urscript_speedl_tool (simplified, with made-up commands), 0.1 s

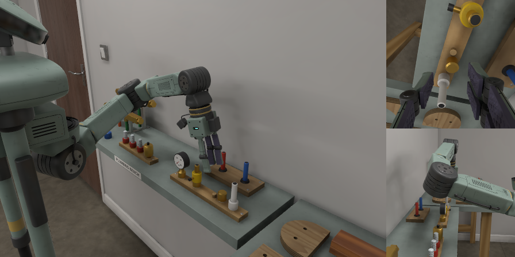R 57 406 739, 21 97 -13, 51 1 86, 44. Camera 542, 0 37 93, 100 -1 0

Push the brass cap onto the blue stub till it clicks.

speedl(in_tool([0.000, 0.000, 0.000, 0.00, 0.00, 0.00]), a=5)
rq_move(162)
